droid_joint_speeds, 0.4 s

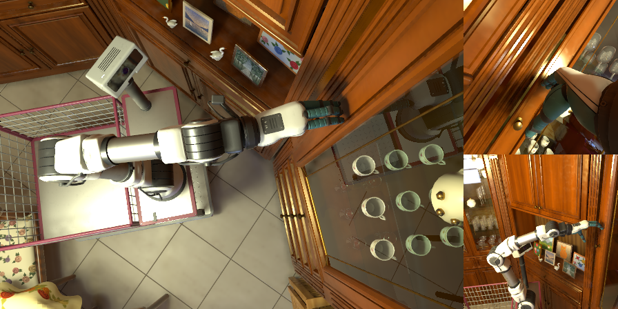R joints 6 -23 -2 94 19 29 -19, 704 -115 1542, 71 2 -71, 71 2 71, 96, tips 15 -12 123, 21 106 124, 4 106 125, -13 107 122. Camera 509 -286 2323, 2 16 -99, 98 -18 -1

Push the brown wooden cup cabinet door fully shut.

[0.11, 0.11, 0.11, -0.08, -0.07, -0.03, 0.12, 0.00, 0.000, 0.000, 0.000, 0.000, 0.000, 0.000, 0.000, 0.000, 0.000, 0.000, 0.000, 0.000]
